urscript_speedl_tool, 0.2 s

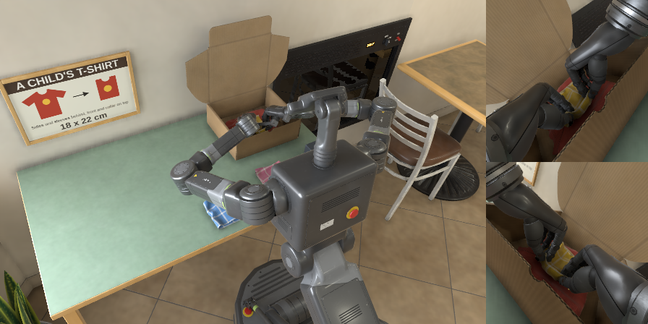R 148 1101 1313, -31 95 4, -74 -26 62, 0, tips 15 37 125, 20 51 126, 4 51 126, -12 47 121, -28 49 109. L 90 1101 1281, 13 96 27, 8 26 -96, 0, tips 14 -41 125, 22 -53 126, 4 -54 126, -13 -47 121, -28 -49 109. Base. Camera 1157, 3 71 70, 100 -4 0

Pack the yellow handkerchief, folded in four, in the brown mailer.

speedl(in_tool([0.002, -0.013, 0.001, 0.00, 0.00, 0.00]), a=5) # right
rq_move(255) # right
set_thumb([0.000, 0.000, 0.000]) # right
set_index([0.000, 0.000, 0.000]) # right
set_middle([0.000, 0.000, 0.000]) # right
set_ring([0.000, 0.000, 0.000]) # right
set_little([0.000, 0.000, 0.000]) # right
speedl(in_tool([0.003, 0.010, 0.004, 0.00, 0.00, 0.00]), a=5) # left
rq_move(255) # left
set_thumb([0.000, 0.000, 0.000]) # left
set_index([0.000, 0.000, 0.000]) # left
set_middle([0.000, 0.000, 0.000]) # left
set_ring([0.000, 0.000, 0.000]) # left
set_little([0.000, 0.000, 0.000]) # left
set_base([0.000, 0.000, 0.00])
